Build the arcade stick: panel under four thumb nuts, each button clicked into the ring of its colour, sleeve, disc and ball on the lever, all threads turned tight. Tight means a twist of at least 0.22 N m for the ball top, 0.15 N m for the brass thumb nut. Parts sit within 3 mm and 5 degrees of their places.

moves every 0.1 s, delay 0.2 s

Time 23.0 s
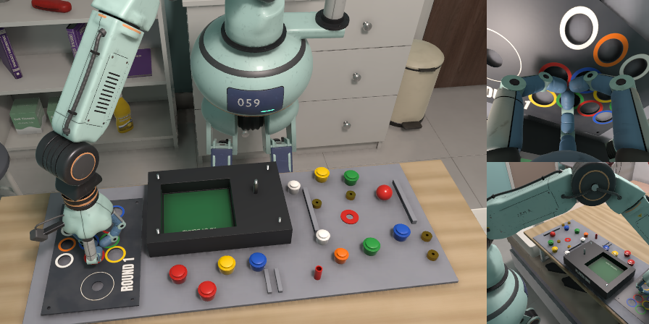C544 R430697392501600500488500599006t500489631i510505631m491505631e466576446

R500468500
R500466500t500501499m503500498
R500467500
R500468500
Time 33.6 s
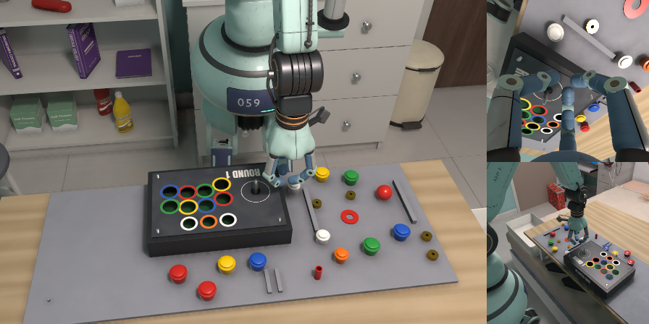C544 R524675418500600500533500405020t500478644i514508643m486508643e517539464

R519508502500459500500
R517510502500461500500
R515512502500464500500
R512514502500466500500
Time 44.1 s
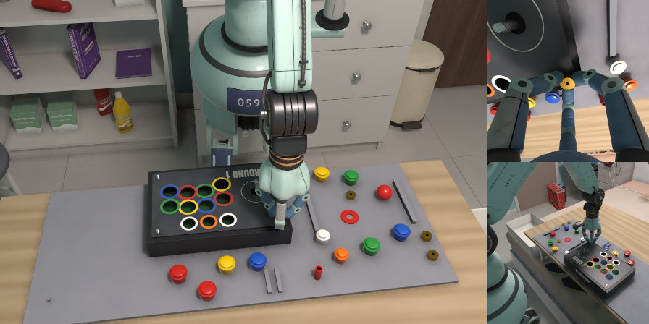C544 R519680399500600500564500423015t500485647i513508646m487508646e514549453

R500499500500556500500
R500499500500556499500
R500500500500556499500
R500500500500556500500
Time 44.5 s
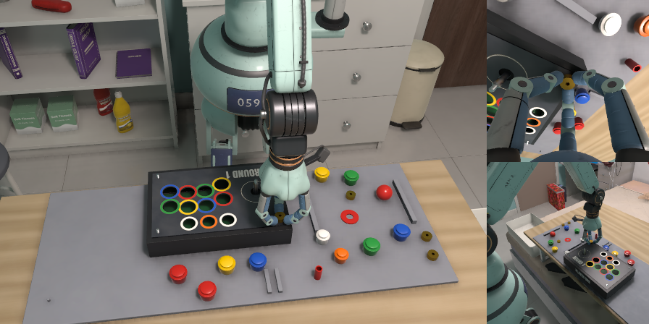C544 R519680399500600500487500401015t500485647i513508646m487508646e514549453

R500499500500556500500
R500499500500556500500
R500500501499556500500
R500500501499557500500i488491493m512489492
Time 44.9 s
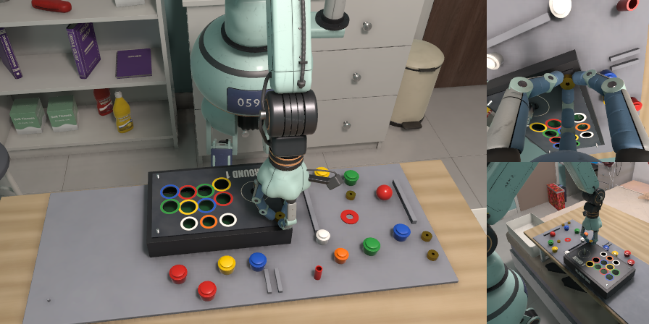C544 R519680399500600500418500443015t500485647i513508646m487508646e514549452

R500499500500557499500
R500499500500556499500
R500499500500555500500
R500499500500556500500
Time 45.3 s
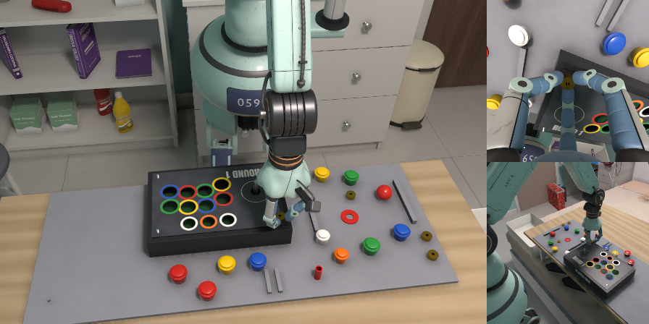C544 R519680399500600500403500523015t500485647i513508646m487508646e514549453

R500500500500557500500
R501499500500552500500
R501499500500533500500
R500499500500513500500
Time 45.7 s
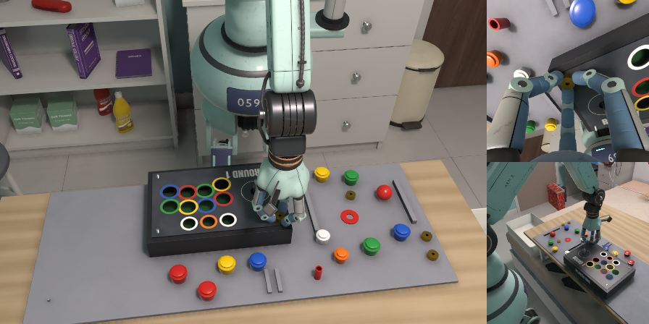C544 R519680399500600500450500587015t500485647i513508646m487508646e514549453

hold
hold
hold
hold
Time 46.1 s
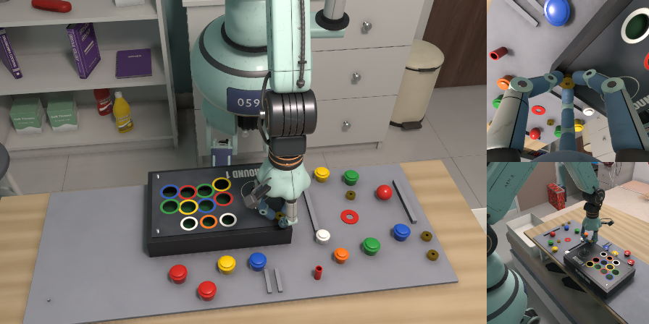C544 R519680399500600500469500595015t500485647i513508646m487508646e514549453

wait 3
Rt500506497i494495496m506494496
R500499501500496500500t500501500i499500500m501500500
R500499500500477500500t500498500i502501500m498501500
R500499500500457500500t500496500i504502500m496502500
R500499500500447500500t500494499i505502499m495503499
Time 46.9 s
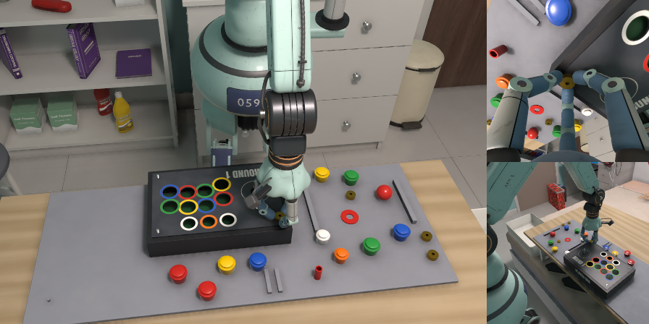C544 R519680399500600500455500589018t500483647i514509647m485508647e514549453

R500500500500444500500i505502500m496503500
R500500500500444500500i503501500
R500500500500444500500
R500500500500445500500
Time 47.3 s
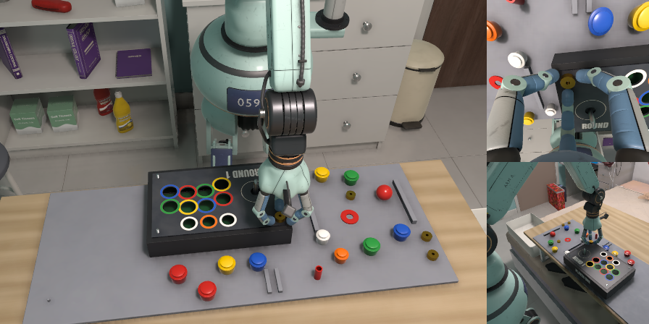C544 R519680399500600500408500539028t500478646i519511646m481511646e514549453

R500501500500443500500
R500501500500444500500
R500500500500444501500
R500500500500444501500
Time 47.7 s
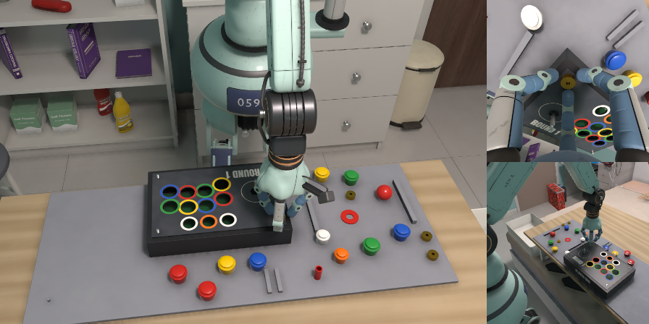C544 R519680399500600500414500449029t500477646i519511646m481511646e514549453

R500500500500445500500
R500500500500444500500
R500500500500444500500
R500500500500444500500
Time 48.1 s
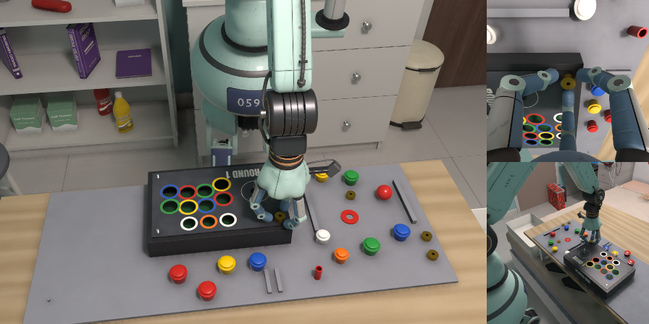C544 R519680399500600500481500402029t500477646i519511646m481511646e514549453

R500500500500443500500
R500500500500445501500
R500500500500445501500
R500500500500443500500
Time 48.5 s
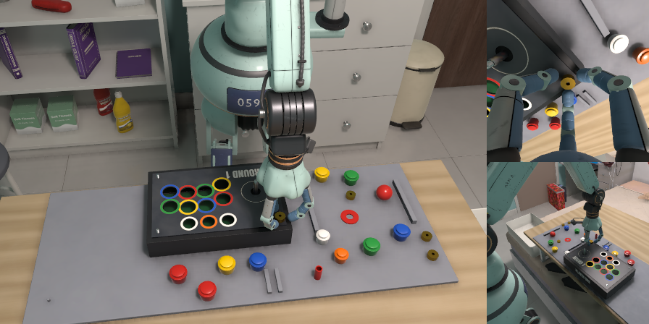C544 R519680399500600500551500414029t500477646i519511646m481511646e514549453

R500500500500444500500
R500500500500445501500
R500500500500444501500
R500500500500444500500
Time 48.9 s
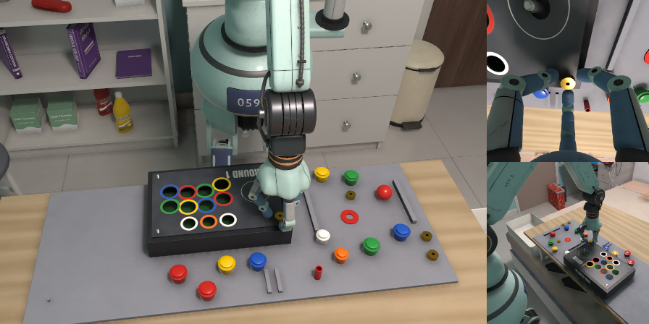C544 R519680399500600500600500490029t500477646i519511646m481511646e514549453

R500500500500444500500
R500500500500444501500
R500500500500445501500
R500500500500444500500
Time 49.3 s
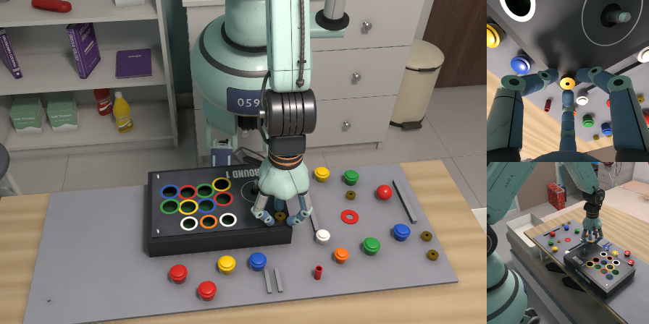C544 R519680399500600500574500567029t500477646i519511646m481511646e514549453

R500500500500448500500
R500500500500468500500
R500500500500488500500
hold
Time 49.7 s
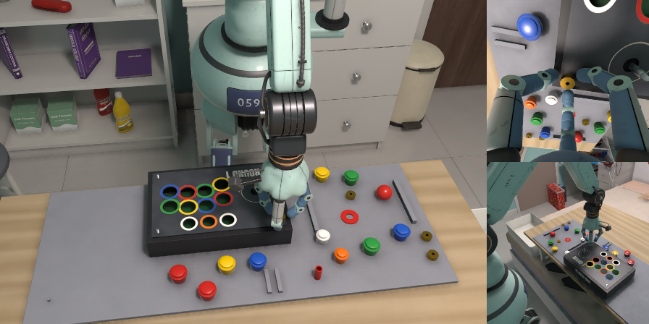C544 R519680399500600500514500599029t500477646i519511646m481511646e514549453

hold
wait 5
Rt500504500i496498500m504498500
hold
Rt500504500m504498500
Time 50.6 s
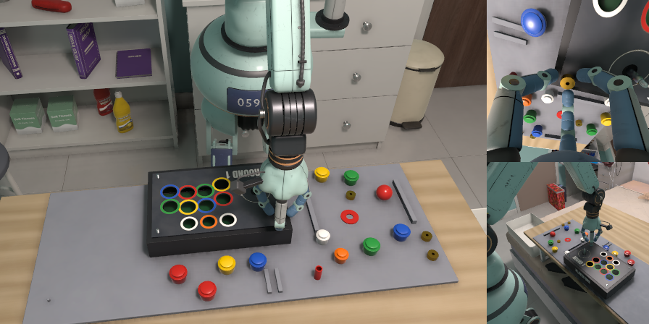C544 R519680399500600500512500599029t500477646i519511646m481511646e514549453

Rt500504500i496498500m504497500
Rt500504500i496498500m504497500
Rt500504500m504497500
Rt500501500i498499499m503498499
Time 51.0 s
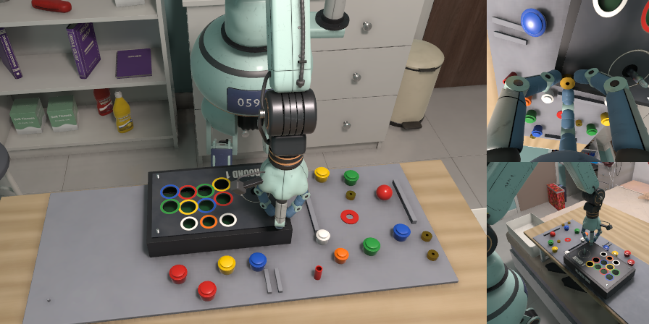C544 R519680399500600500512500599019t500482646i515509646m485509647e514549453

Rt500506497i492496495m508495495
Rt500510494i487492492m513492491
R500501500t500511494i486492492m515492491
R500500500500513500500m514492492
R500500500500535500500
R500500500500550500500i486494493
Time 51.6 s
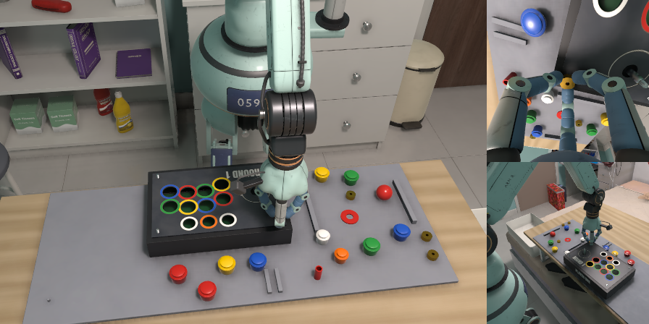C544 R519680399500600500515500599015t500484646i514507646m487508646e514549453

R500500500500554500500
R500500500500556500500
R500500500500557499500
R500500500500557499500
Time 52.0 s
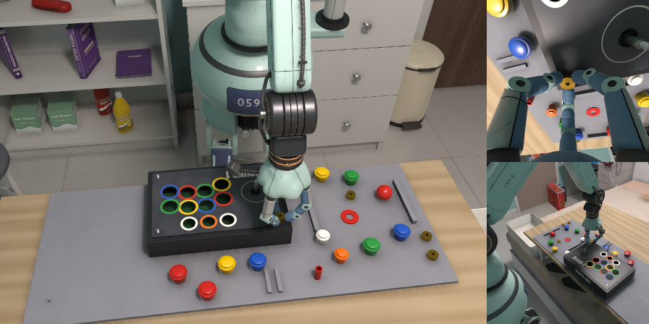C544 R519680399500600500576500565015t500484646i514506646m487508646e514549453

R500499500500557500500
R500499500500555500500
R500500500500555500500i485495493m513490492
R500500500500556499500
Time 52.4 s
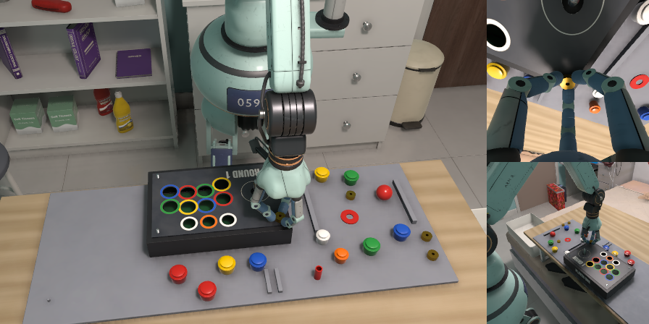C544 R519680399500600500599500486015t500484646i514506646m487508646e514549453

R500499500500556499500
R499499500500556500500
R500500500500556500500
R500500500500557500500
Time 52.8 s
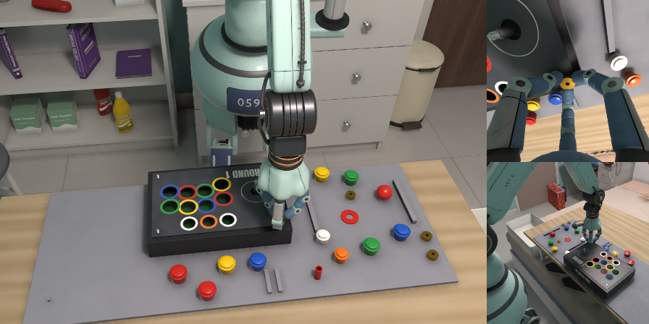C544 R519680399500600500557500418015t500484646i513507646m487508646e514549453

R499499500500556499500
R499500500500556499500
R500500500500557500500
R500499501500556500500
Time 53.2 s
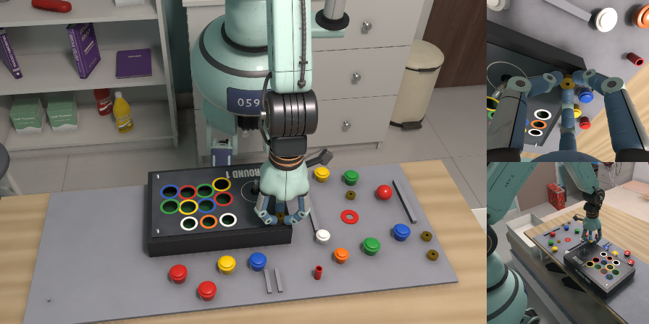C544 R519680399500600500477500403015t500484646i513507646m487507646e514549452

R500499501500555500500
R500500501500556499500
R500500501500556499500
R500499501500557500500
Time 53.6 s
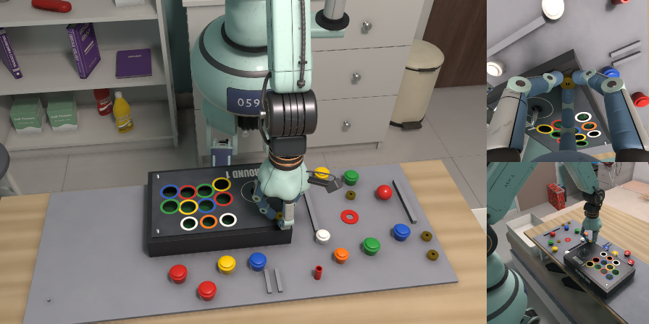C544 R519680399500600500413500451015t500484646i513507646m487508646e514549452

R500499501500556500500
R500500501500556500500
R500499501500556500500
R500499501500556500500
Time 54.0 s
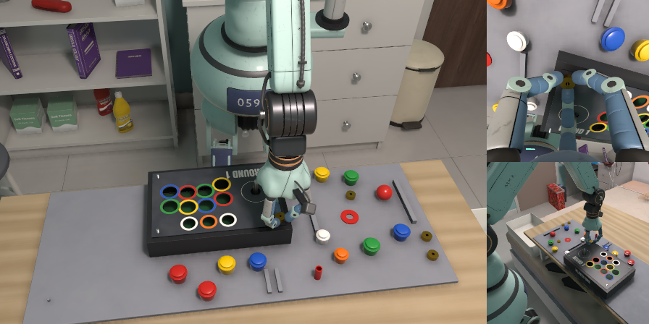C544 R519680399500600500406500533015t500484646i513507646m487508646e514549452

R500500501500556499500
R501499500500543500500
R501499500500521500500
R501499500500506500500
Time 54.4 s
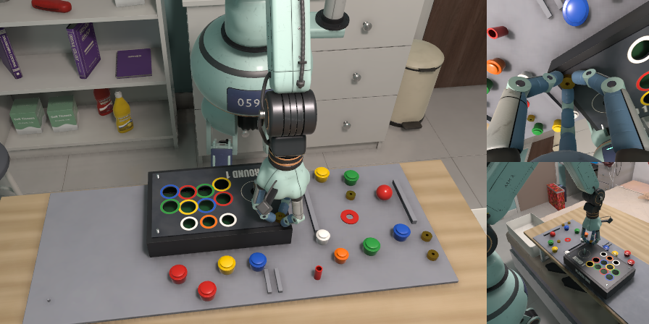C544 R519681399500600500459500591015t500484646i513507646m487507646e514549452

hold
hold
Rt500505498i492498496m507495496
R500499500500496500500t500499500i499500500m501500500
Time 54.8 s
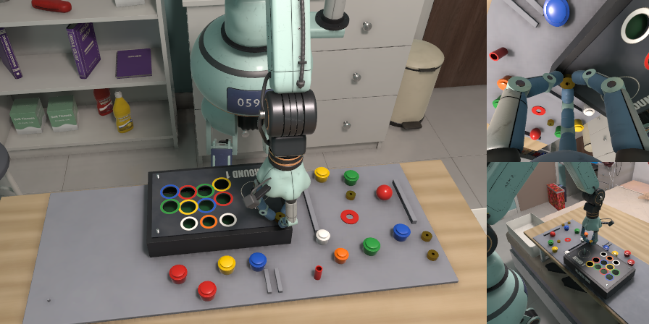C544 R519680399500600500469500595015t500484646i513507646m487507646e514549452

R500500500500476500500t500498500i502501500m498501500
R500500500500456500500t500496500i503502500m496502500
R500500500500446500500i504501500
R500500500500444500500t500498500
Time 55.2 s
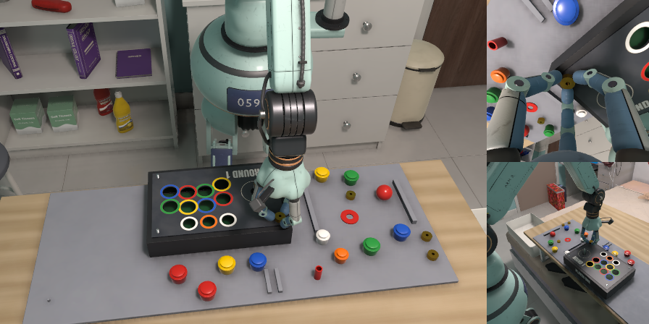C544 R519680399500600500440500580020t500481646i515509646m484508646e514549452

R500500500500444500500t500499500i503502500m498502500
R500500500500443500500t500499500m498502500
R500500500500444500500
R500500500500444500500t500499500
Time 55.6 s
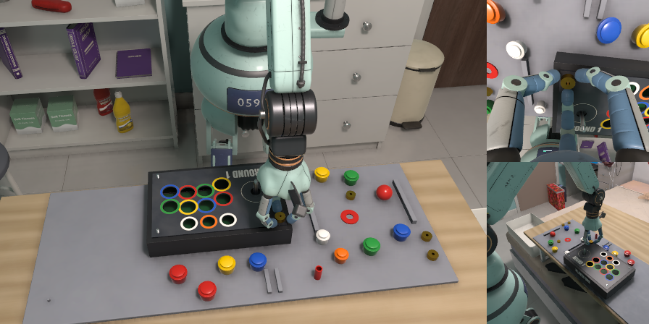C544 R519680399500600500400500509026t500479646i519510646m482510646e514549452

R500500500500444500500
R500500500500444500500
R500500500500444500500
R500500500500444500500
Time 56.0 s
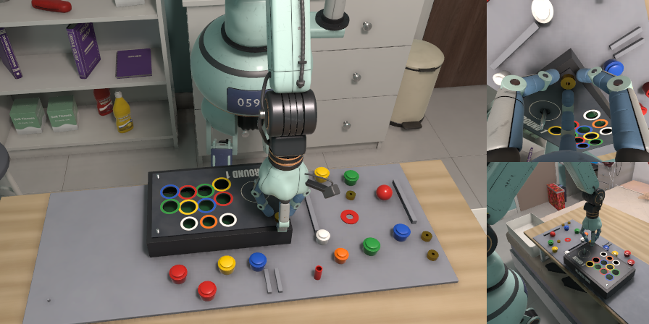C544 R519680399500600500427500432028t500478646i519511646m481511646e514549452

R500500500500444501500
R500500500500444501500
R500500500500443500500
R500500500500444500500
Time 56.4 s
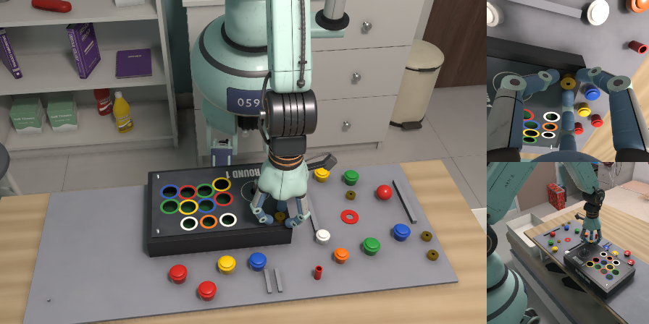C544 R519680399500600500490500400028t500478646i519511646m481511646e514549453

R500500500500444500500
R500500500500444500500
R500500500500443501500
R500500500500444501500
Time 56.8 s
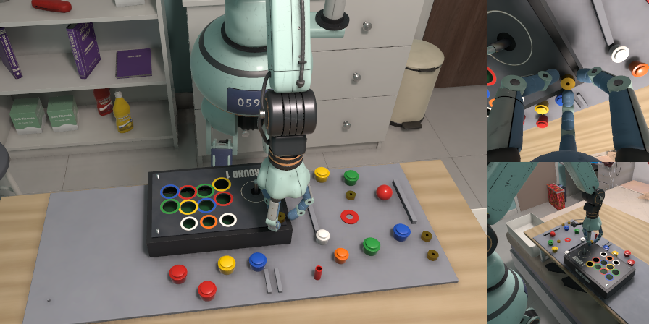C544 R519680399500600500567500426028t500478646i519511646m481511646e514549453

R500500500500444500500
R500500500500444500500
R500500500500444501500
R500500500500443501500
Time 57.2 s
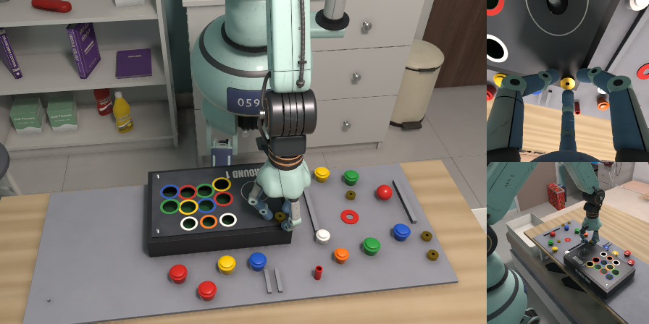C544 R519680399500600500600500510028t500478646i519511646m481511646e514549453

R500500500500443500500
R500500500500444500500
R500500500500444500500
R500500500500447500500
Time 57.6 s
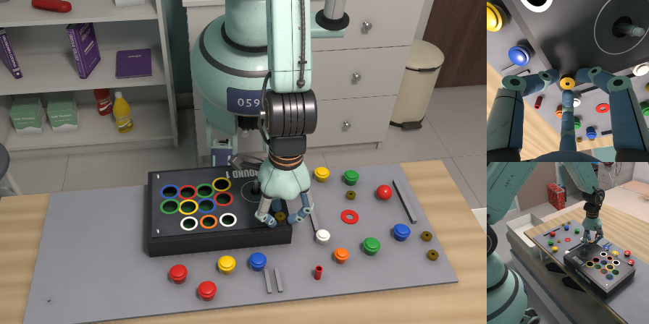C544 R519680399500600500567500574028t500478646i519511646m481511646e514549453

R500500500500467500500
hold
hold
hold
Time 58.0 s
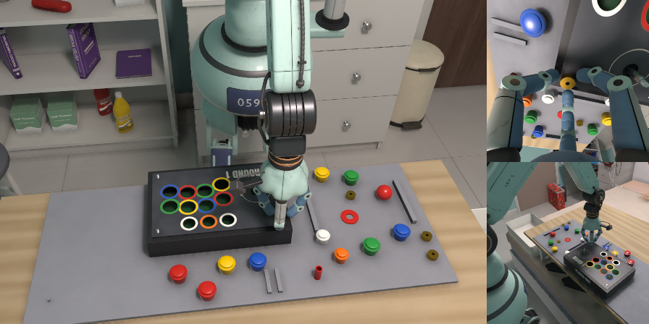C544 R519680399500600500512500599028t500478646i519511646m481511646e514549452

Rt500504500i496498500m504498500
hold
Rm504498500
Rt500504500i496498500m504497500
Ri496498500m504498500
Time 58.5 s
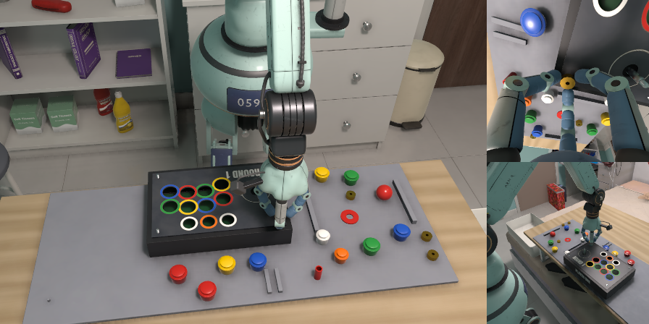C544 R519680399500600500513500599021t500482646i516509646m484510646e514549452

Rt500499500i496498500m504497500
Rt500501500i498499499m503498499
Rt500506497i492495495m508495495
Rt500512495i487493492m513492492
Rt500512494i486492491m514492491
R500500500500512500500i487492492
R500500500500534500500
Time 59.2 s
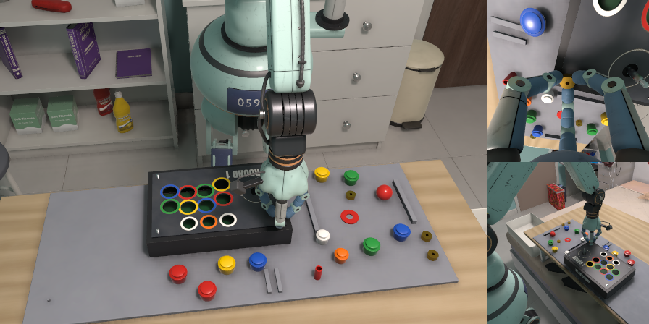C544 R519680400500600500513500599015t500484646i513508646m487508646e514549452

R500500500500550500500
R499499500500555500500
R499499500500556500500
R500500500500556500500
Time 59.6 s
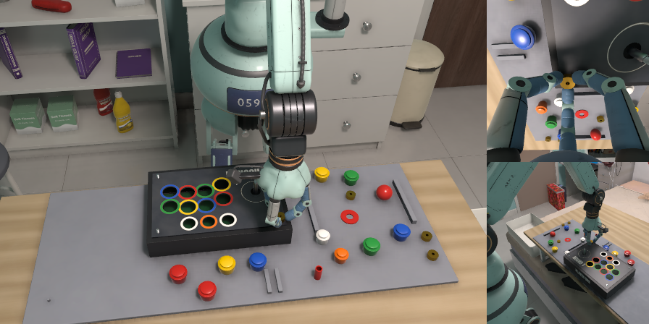C544 R519681399500600500562500579015t500484646i513507646m487508646e514549452

R500500500500556500500
R499499500500555499500
R499499500500556499500
R500499500500556500500
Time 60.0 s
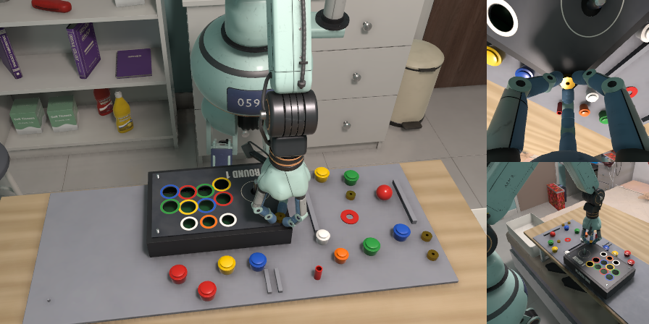C544 R519681399500600500600500507015t500484646i513507646m487508646e514549452

R500499500500556500500
R500500500500555500500
R500499500500556499500
R500499500500557499500
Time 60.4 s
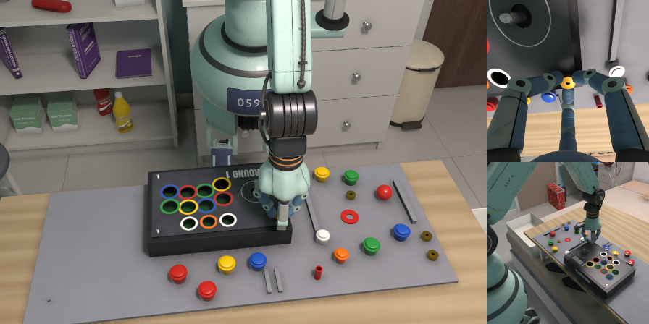C544 R519681399500600500579500439015t500484646i514507646m487508646e514549452

R500499500500557500500
R500499500500555500500
R500499500500556500500
R500499500500556499500
